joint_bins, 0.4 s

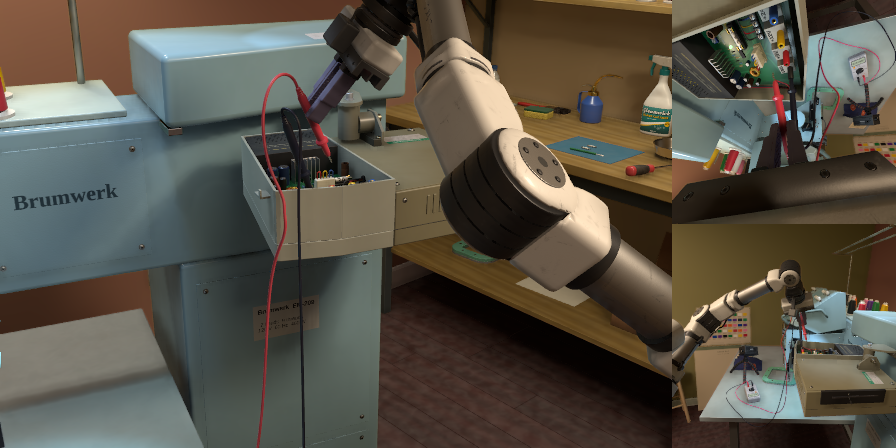R joints -5 123 64 82 95 107 84, 682 -340 335, 59 -9 -80, -23 93 -27, 10. Torso joints 686. Camera 727 626 565, -7 -93 -37, -100 7 0

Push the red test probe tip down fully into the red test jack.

122 129 130 140 133 125 150 11 128
